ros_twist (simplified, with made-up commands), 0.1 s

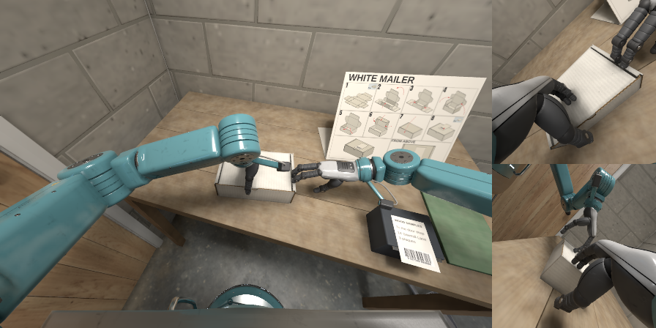R 438 -183 68, 11 49 -86, 16 85 50, 73, tips 15 3 124, 21 91 126, 4 90 125. L 436 -11 98, -21 2 -98, -97 11 21, 70, tips 15 -5 124, 21 -88 125, 4 -90 125. Base. Head 0 52. Camera 155 1 520, 62 0 -78, 0 -100 0

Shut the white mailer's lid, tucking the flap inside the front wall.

right_twist: {linear: {x: -0.014, y: -0.010, z: 0.092}, angular: {x: 0.01, y: 0.00, z: -0.07}}
right_gripper: {position: 0.057}
right_thumb: {thumb_x: 0.000, thumb_y: 0.000, thumb_z: 0.000}
right_index: {index_x: 0.000, index_y: 0.000, index_z: 0.000}
right_middle: {middle_x: 0.000, middle_y: 0.000, middle_z: 0.000}
left_twist: {linear: {x: -0.001, y: 0.013, z: 0.073}, angular: {x: -0.01, y: 0.00, z: -0.09}}
left_gripper: {position: 0.070}
left_thumb: {thumb_x: 0.000, thumb_y: 0.000, thumb_z: 0.000}
left_index: {index_x: 0.000, index_y: 0.000, index_z: 0.000}
left_middle: {middle_x: 0.000, middle_y: 0.000, middle_z: 0.000}
cmd_vel: {linear: {x: 0.000, y: 0.000}, angular: {z: 0.00}}
head: {pan: 0.00, tilt: 0.00}
